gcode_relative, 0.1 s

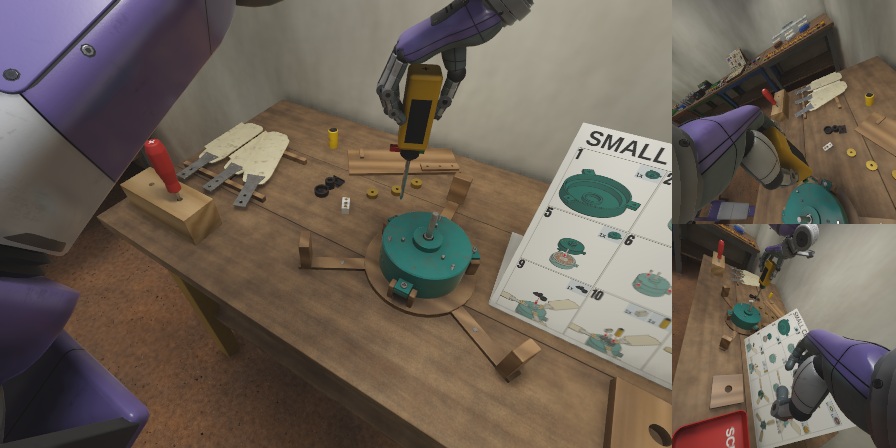R 463 -332 321, 0 0 -100, 61 79 0, 16, tips 17 25 106, 17 69 108, 6 44 74, -10 40 66. L 575 173 274, 2 0 -100, 39 -92 1, 36, tips 16 -20 125, 21 -71 126, 4 -71 125, -12 -66 122. Base. Head 32 47. Camera 161 42 491, 58 36 -73, 53 -85 0

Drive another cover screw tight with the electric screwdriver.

T1 G91 G1 X0.0 Y0.0 Z0.0 A0.0 B0.0 C0.0 S16.1
T2 G91 G1 X1.8 Y0.9 Z-9.2 A0.0 B0.1 C3.4 S21.2
T2 M100 (thumb) 0.0 1.0 0.5
